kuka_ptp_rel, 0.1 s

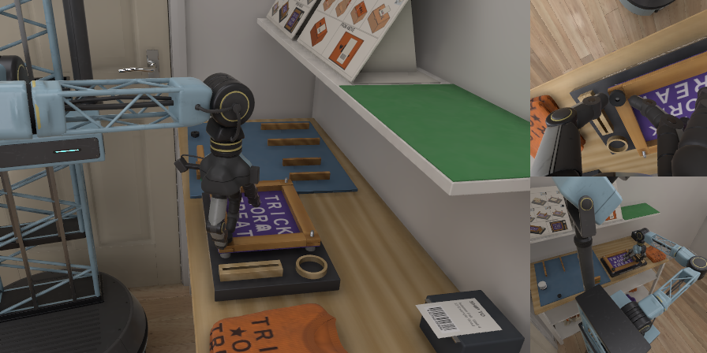R joints 7 79 90 103 -80 87 -50, 552 447 91, 0 0 -100, -82 57 0, 35, tips 0 -30 176, 30 125 156, 0 28 178, -30 119 162. Torso joints 467. Base. Camera 1329 225 621, -83 32 -45, 34 94 4

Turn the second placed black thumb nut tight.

PTP_REL {A1 -0.01, A2 0.79, A3 0.74, A4 -0.09, A5 -0.53, A6 0.92, A7 -8.86}
GRIP(26.4)
SET_thumb({thumb_x 0.0, thumb_y 3.0, thumb_z 0.0})
SET_middle({middle_x 0.0, middle_y -3.0, middle_z 0.0})
SET_torso({t1 -1.6})
